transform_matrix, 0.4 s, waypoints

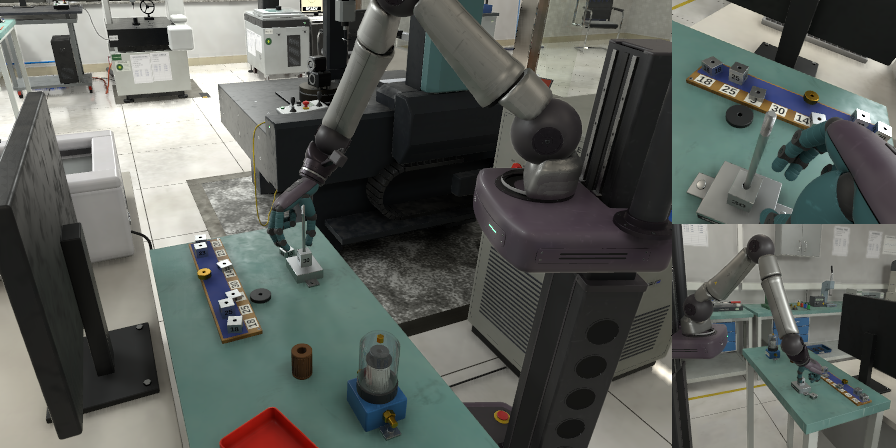R 507 -89 908, -12 31 -94, 94 33 -1, 35, tips 16 22 124, 24 72 126, 6 72 126, -10 41 65, -22 40 58. Base. Camera 455 854 1455, -3 -88 -47, -100 3 1
matrix: -0.308 0.944 -0.120 0.507 0.892 0.330 0.308 -0.089 0.331 -0.012 -0.944 0.908; gripper: 0.035; thumb: 0.016 0.022 0.124; index: 0.024 0.072 0.126; middle: 0.006 0.072 0.126; ring: -0.010 0.041 0.065; little: -0.022 0.040 0.058
base: 0.000 0.000 0.000

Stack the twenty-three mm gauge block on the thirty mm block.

matrix: -0.341 0.931 -0.126 0.652 0.878 0.364 0.311 -0.121 0.335 -0.004 -0.942 0.963; gripper: 0.034; middle: 0.006 0.071 0.126; ring: -0.010 0.041 0.066; little: -0.021 0.039 0.060
